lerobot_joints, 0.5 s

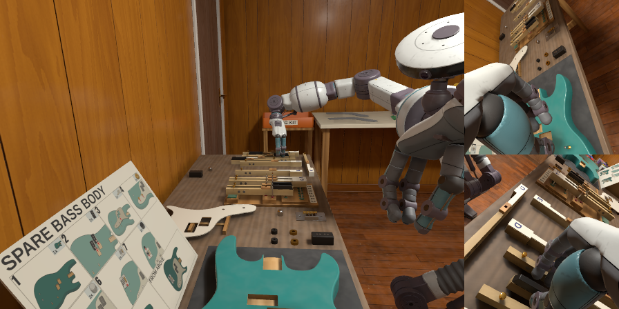R joints -7 106 28 79 142 -82 -104, 630 -607 39, 1 0 -100, -7 100 0, 18, tips 21 39 153, 33 78 155, 9 77 155. L joints -38 67 114 130 121 -89 -49, 382 498 264, 24 24 -94, -40 91 13, 20, tips 21 -38 153, 34 -78 154, 9 -78 155. Torso joints 268. Base. Camera 551 972 490, 19 -94 -28, -98 -19 -4
{"right_j1.pos": -7.4, "right_j2.pos": 106.2, "right_j3.pos": 28.4, "right_j4.pos": 79.5, "right_j5.pos": 141.9, "right_j6.pos": -82.3, "right_j7.pos": -104.0, "right_grip.pos": 15, "right_thumb_x.pos": 20.7, "right_thumb_y.pos": 38.8, "right_thumb_z.pos": 153.0, "right_index_x.pos": 33.3, "right_index_y.pos": 77.6, "right_index_z.pos": 154.6, "right_middle_x.pos": 8.8, "right_middle_y.pos": 77.4, "right_middle_z.pos": 154.7, "left_j1.pos": -38.1, "left_j2.pos": 67.4, "left_j3.pos": 113.8, "left_j4.pos": 130.0, "left_j5.pos": 121.0, "left_j6.pos": -89.4, "left_j7.pos": -48.7, "left_grip.pos": 16, "left_thumb_x.pos": 21.3, "left_thumb_y.pos": -37.9, "left_thumb_z.pos": 153.5, "left_index_x.pos": 34.1, "left_index_y.pos": -77.5, "left_index_z.pos": 154.3, "left_middle_x.pos": 9.0, "left_middle_y.pos": -78.2, "left_middle_z.pos": 155.0, "t1.pos": 267.5, "forward.pos": 0.0, "left.pos": 0.0, "turn_left.pos": 0.0}

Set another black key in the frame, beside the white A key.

{"right_j1.pos": -7.4, "right_j2.pos": 106.2, "right_j3.pos": 28.4, "right_j4.pos": 79.5, "right_j5.pos": 141.9, "right_j6.pos": -82.3, "right_j7.pos": -104.0, "right_grip.pos": 6, "right_thumb_x.pos": 21.7, "right_thumb_y.pos": 43.8, "right_thumb_z.pos": 153.1, "right_index_x.pos": 33.3, "right_index_y.pos": 71.6, "right_index_z.pos": 154.6, "right_middle_x.pos": 8.8, "right_middle_y.pos": 70.7, "right_middle_z.pos": 154.8, "left_j1.pos": -38.1, "left_j2.pos": 67.4, "left_j3.pos": 113.8, "left_j4.pos": 130.0, "left_j5.pos": 121.0, "left_j6.pos": -89.4, "left_j7.pos": -48.7, "left_grip.pos": 17, "left_thumb_x.pos": 21.3, "left_thumb_y.pos": -38.0, "left_thumb_z.pos": 153.5, "left_index_x.pos": 34.3, "left_index_y.pos": -77.3, "left_index_z.pos": 154.4, "left_middle_x.pos": 9.0, "left_middle_y.pos": -78.2, "left_middle_z.pos": 154.9, "t1.pos": 267.5, "forward.pos": 0.0, "left.pos": 0.1, "turn_left.pos": 0.0}
